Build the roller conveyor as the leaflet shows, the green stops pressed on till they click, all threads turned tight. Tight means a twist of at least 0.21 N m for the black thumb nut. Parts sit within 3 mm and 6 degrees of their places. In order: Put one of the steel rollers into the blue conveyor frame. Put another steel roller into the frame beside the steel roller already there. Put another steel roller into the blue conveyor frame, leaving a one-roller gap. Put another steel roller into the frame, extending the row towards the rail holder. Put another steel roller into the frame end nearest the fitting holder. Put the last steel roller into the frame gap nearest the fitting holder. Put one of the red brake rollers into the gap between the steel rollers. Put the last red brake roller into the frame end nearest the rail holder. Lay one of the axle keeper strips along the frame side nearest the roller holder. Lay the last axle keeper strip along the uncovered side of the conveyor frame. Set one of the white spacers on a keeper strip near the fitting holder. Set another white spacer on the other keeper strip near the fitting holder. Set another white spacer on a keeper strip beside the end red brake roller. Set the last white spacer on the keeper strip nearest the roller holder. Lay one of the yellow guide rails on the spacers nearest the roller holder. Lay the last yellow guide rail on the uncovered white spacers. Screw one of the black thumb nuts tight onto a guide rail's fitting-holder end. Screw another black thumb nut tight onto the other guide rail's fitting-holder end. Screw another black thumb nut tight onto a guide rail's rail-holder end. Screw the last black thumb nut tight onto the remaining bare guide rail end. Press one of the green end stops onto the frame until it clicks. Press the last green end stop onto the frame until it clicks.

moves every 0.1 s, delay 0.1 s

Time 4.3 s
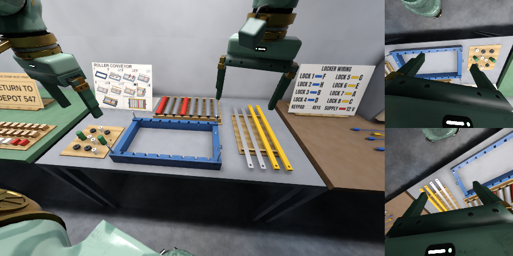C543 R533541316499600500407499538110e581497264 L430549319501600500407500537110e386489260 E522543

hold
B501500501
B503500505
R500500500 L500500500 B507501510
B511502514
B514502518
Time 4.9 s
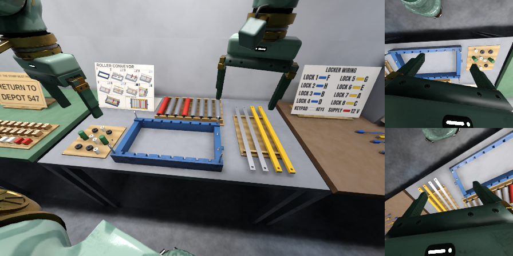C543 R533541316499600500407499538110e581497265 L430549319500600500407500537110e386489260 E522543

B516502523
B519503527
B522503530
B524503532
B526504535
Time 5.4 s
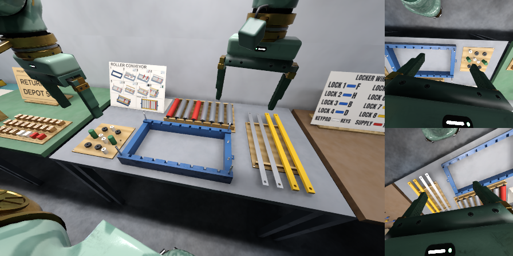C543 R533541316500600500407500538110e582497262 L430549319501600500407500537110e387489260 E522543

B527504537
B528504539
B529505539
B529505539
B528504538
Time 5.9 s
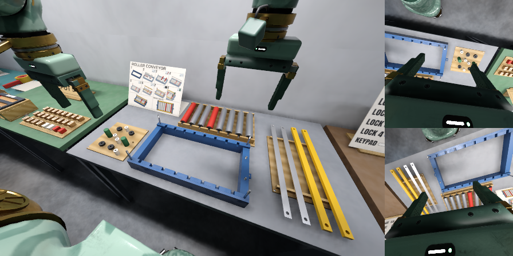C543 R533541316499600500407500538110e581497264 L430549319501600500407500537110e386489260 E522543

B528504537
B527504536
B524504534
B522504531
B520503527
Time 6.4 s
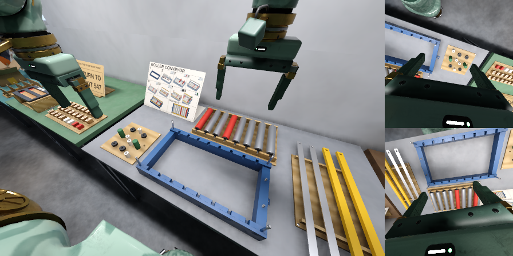C543 R533541316500600500407500538110e581497264 L430549319501600500407500537110e386489260 E522543

B518502524
B515502520
B512502516
B508501511
B505500506
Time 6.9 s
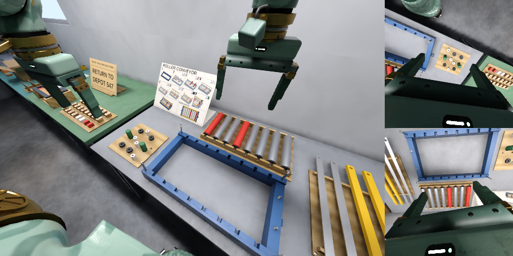C543 R533541316500600500407500538110e582497264 L430549319501600500407501537110e387489260 E522543

hold
hold
hold
hold
hold
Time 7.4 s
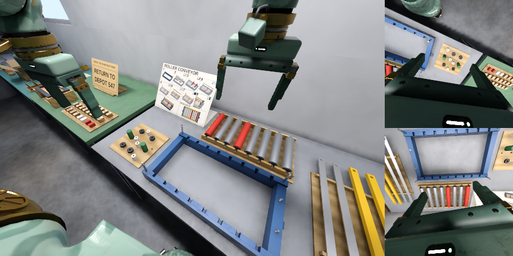C543 R533541316500600500407500538110e581497264 L430549319501600500407500537110e387489260 E522543

hold
R500501500 L500501500
R500506500e501505501 L500506500e506500498
R500515501e502512503 L501514500e510504497
R501522501e504518505 L501521501499500500500e509511498
R501526501499500500500e506522506 L501526501e505517500
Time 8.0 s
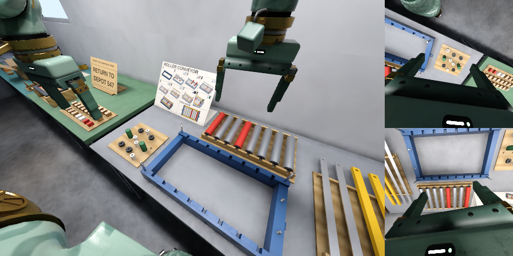C543 R532543315500600500407500538110e582497264 L429550317500600500407501537110e388486258 E522543

R500523500e506521505 L500523500e501521500
R500520499e506519505 L500520500e497526501
R500520499e506519505 L500520499e493531504
R500519500e505519505 L500519499e490535505
R500517500e505518505 L500518500e485544509
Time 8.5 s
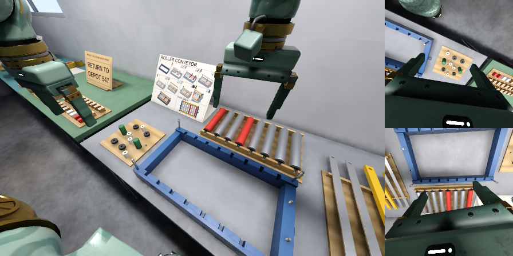C543 R530544310500600499407500538110e583496262 L427551312501600499407501537110e384490254 E522543

R499518498e506519505 L500521502500500501500e484548515
R499517498e506519505 L501522504e493537515
R500511499e504515503 L502516504499500501500e502522508
R500503498501500500500 L501507501e504509503
hold
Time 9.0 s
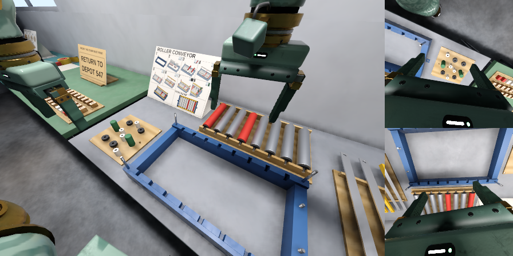C543 R528541305500600499407500538110e582494259 L425550309499600499407500537110e378496254 E522543

hold
R500501499
hold
E498502
E482514
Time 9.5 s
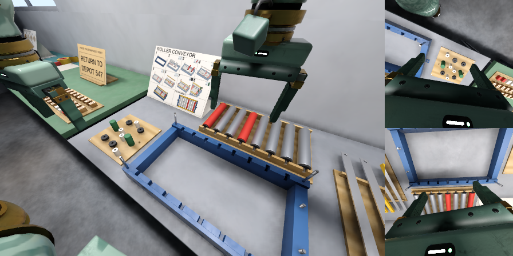C543 R528540304500600500407500538110e583494259 L425550309499600499407500537110e379496254 E522543

E456533
E433549
E428553
E447539
hold
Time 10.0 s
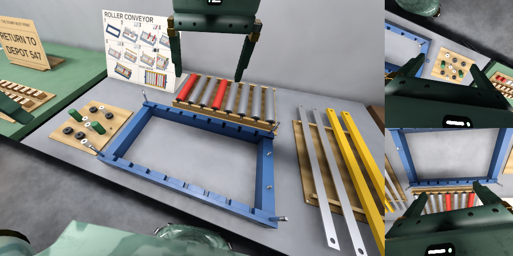C556 R505536312500600500400500510110e571490284 L406545287500600499400500509110e377492221 E505556

hold
hold
hold
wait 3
L500499500
L498500502501499498500
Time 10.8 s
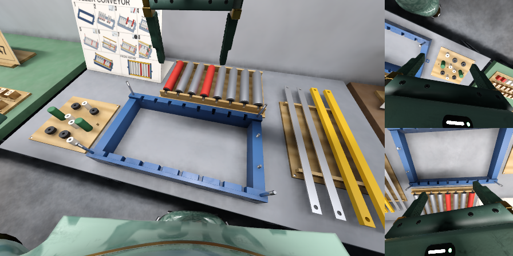C557 R502535312500600500400500506110e569489287 L403545284500600499400500505110e377491217 E503557

L494502504502497496500e492512499
L490503505503496494500e488520498
L488505508503495491500e486526499
L487508511503494489500e484531501
L487512514503495489500e483536505
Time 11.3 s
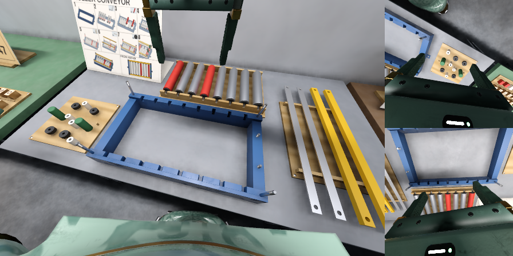C557 R502535312499600500400499506110e569489287 L399547287512599503401512498110e372499216 E503557

L489516518503495488500e482541511
L492519522502496488500e484543518
L496521527501498488500e487542526
L501522531500500490500e490541532
L507522536499502492500e494535541
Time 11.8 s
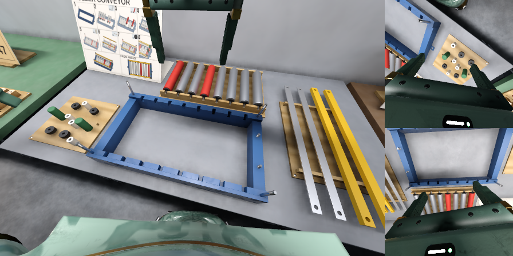C557 R502535312499600500400499506110e569489287 L394557299534594508407535493110e364521224 E503557

L513519538498504495500e499525547
L517516540497505499500e503520551
L519511540497506503500e508512553
L519505538498506506500e512498549
L518498537499505509500e515487545
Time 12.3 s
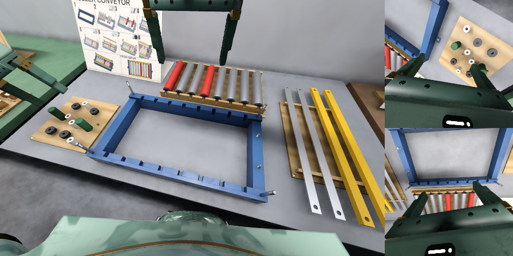C557 R502536312500600500400500506110e569489287 L404566322537593498407537500110e366534256 E503557

L514493534500505512500e518482542
L511488530501504514500e519478536
L507485526502502514500e518476527
L503483522502501514500e517476521
L500483518502501513500e516476518
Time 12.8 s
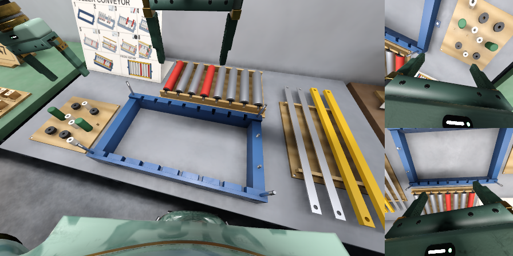C557 R502536313500600500400500506110e569489287 L409560339513599497401513506110e377522274 E503557

L499484514502500511500e513482512
L499486509503499508500e510485507
L499490505502500505500
L499495502501500502500
L500499500
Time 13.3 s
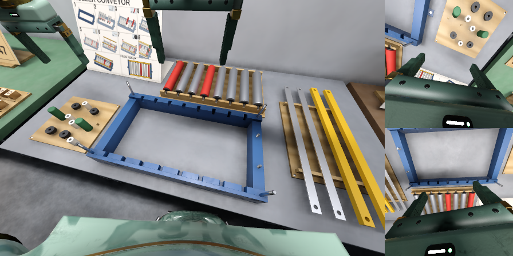C557 R502536312500600500400500506110e569489287 L408554343500600500400500506110e381515278 E503557

hold
hold
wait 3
R499500499
R497501497499501502500
R494502496497502504500e502502501
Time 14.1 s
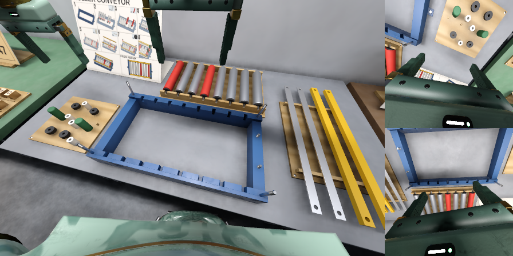C557 R502536312500600500400500506110e569489287 L408554343500600500400500506110e381515278 E503557

R491502495496504506500e502502501
R487502493495505508500e502503502
R484503491493506510500e504505503
R481502489491508512500e505507504
R478500487488511514500e507508504
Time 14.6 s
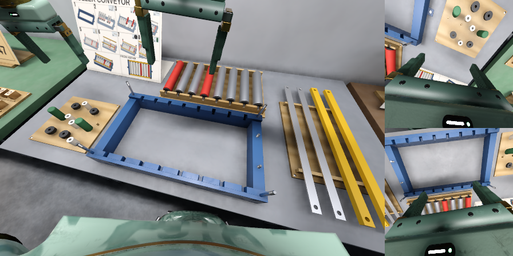C557 R496537310487599492402488514110e570491288 L408554343500600500400500506110e381515278 E503557

R475498486486513516500e507509505
R472494485484515517500e508510505
R469489485480517518500e507512506
R468484487476520519500e508513506
R468478490472523519500e511515506
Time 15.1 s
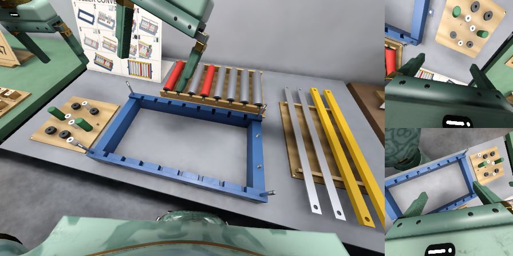C557 R480534302451582472419468549110e573497291 L408554343500600500400500506110e381515278 E503557

R469473495469525519500e510515506
R470467501464527519500e511515505
R474464510459529518500e511518506
R479462520454530517500e512519506
R485464530451530516500e511518505
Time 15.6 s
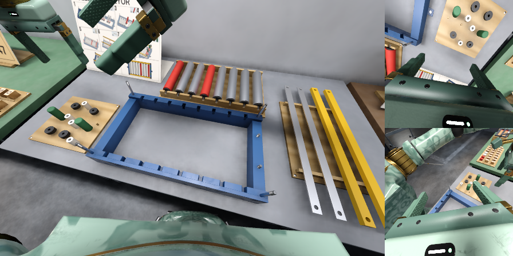C557 R464518303413537467464498593110e578505294 L408554343500600500400500506110e381515277 E503557

R492469542446531515500e511520505
R500478552443531514500e513521504
R507490558441530513500e511521504
R515505563438530513500e510522504
R522519564436530512500
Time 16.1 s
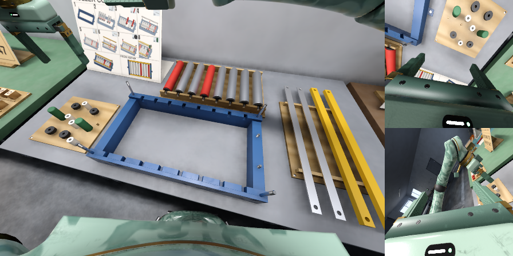C557 R463506330401496509501583556110e584515296 L408554343500600500400500506110e381515278 E503557

R531528562437530511500
R543527560439533511500e514504496
R555523554442535512500e518492491
R563521545445537514500e517485489
R566522534448538516500e516483488
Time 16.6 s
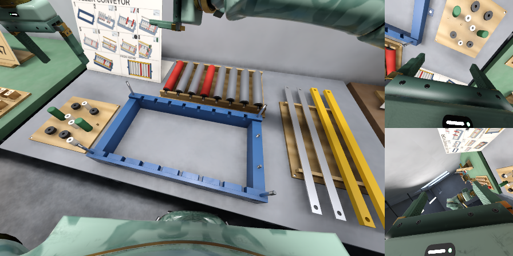C557 R482518359419512558484589458110e590516294 L408554343500600500400500506110e381515278 E503557

R566523521451538516500e515482487
R566525508454538516500
R565527497458537513500
R565532490462534507500e514492489
R564534484466530501500e513496490 Le501499500
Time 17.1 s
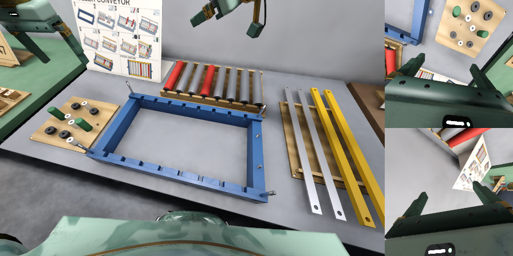C557 R517532368457555572424521438110e599509287 L408554343500600500400500506110e381515278 E503557

R560533478469526498500e512498491
R556529473471523496500e511500492
R549522470473520496500e509498492
R543517468475517496500e508497492
R537513469478515496500e508499493
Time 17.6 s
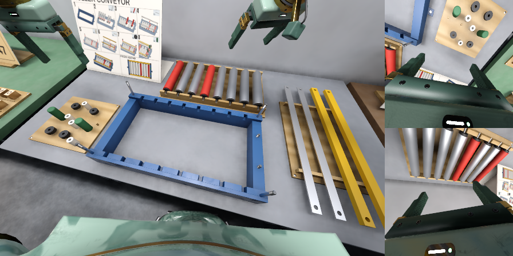C557 R550549354488591540402495480110e607508281 L408554343500600500400500506110e381514278 E503557

R532509471481512496500e508500493
R528506473483510497500e506500495
R523503477486508497500e504499496
R519502481488506497500e504500496
R516501483490505497500e504500496
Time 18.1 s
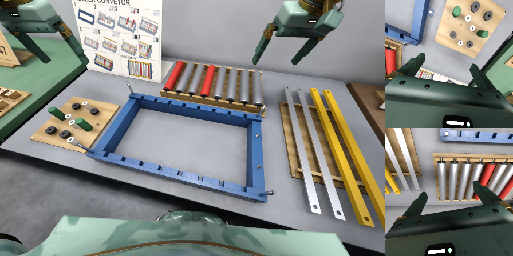C557 R565553339497599511400497500110e611508278 L408554343500600500400500506110e381514278 E503557

R512499486492504498500e503500497
R509499490494503499500
R505500494
hold
R501499499
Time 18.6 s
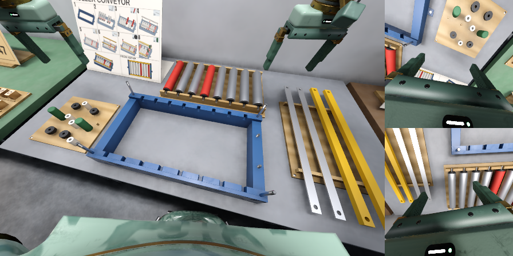C557 R570554334500600500400500506110e613508276 L408554343500600500400500506110e381514277 E503557

hold
hold
R499500500499500500460
R495502501500500500460
R490505502500501500460
R482510505500503500463
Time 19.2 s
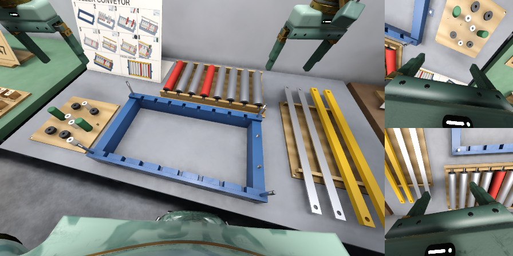C557 R570554334500600500400500506081e612508277 L408554343500600500400500506110e381514278 E503557

R473515509500504500500
R464520512500504500500
R458523514500505500500
R455525514501505500500
R454526514501505500500
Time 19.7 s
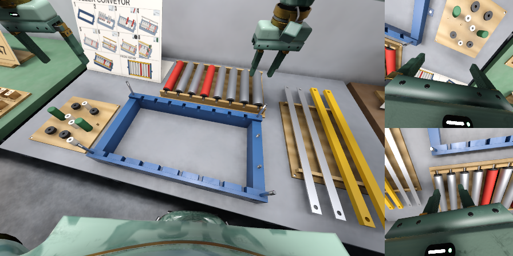C557 R551565341500600499401500514044e597512289 L408554343500600500400500506110e381514277 E503557

R455527515501506500500
R457527517501506501500
R468525519501504501500
R481523520501503500500
R492517516
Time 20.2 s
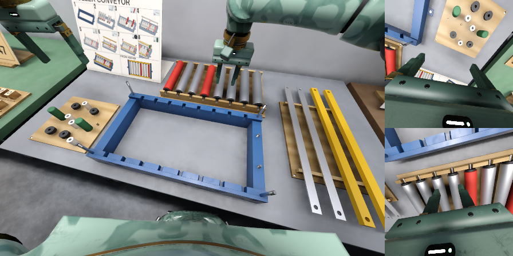C557 R532578349500600499403501523044e580518298 L408554343500600500400500506110e381514277 E503557

R499510510
R501504505
hold
hold
hold
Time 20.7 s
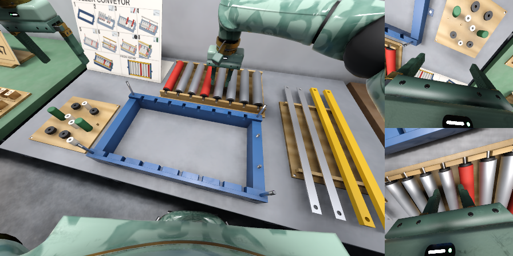C557 R530583355501600500403501524044e575523300 L408554343500600500400500506110e381514278 E503557

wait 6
R500498499
hold
hold
hold
R502504503
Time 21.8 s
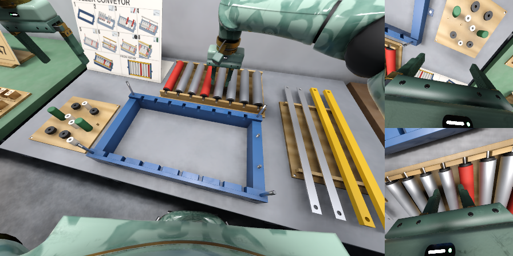C557 R530583355500600500403501524044e575523300 L408554343500600500400500506110e381514277 E503557

R503509506
R503515508
R504518510500500501500
R504519510
R503518509
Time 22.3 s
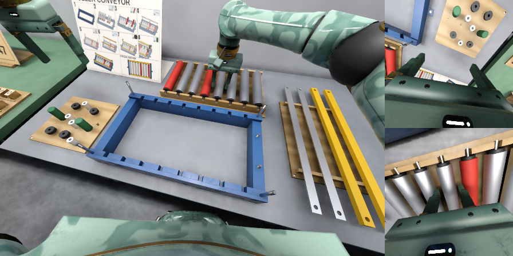C557 R532591360500600499403500524044e572529301 L408554343500600500400500506110e381514277 E503557

R501514507
R501510505
R500505502
hold
hold
